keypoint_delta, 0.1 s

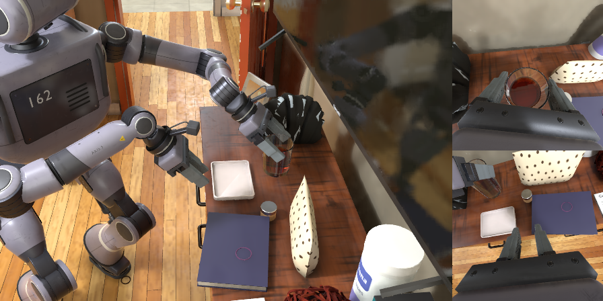R -52 738 828, 61 79 8, 8 4 -100, 31. L 151 758 969, 72 67 -20, -27 0 -96, 79. Camera 885, 1 62 78, 100 -1 0

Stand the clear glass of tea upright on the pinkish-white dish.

R500500500 L451498502499500508497500481
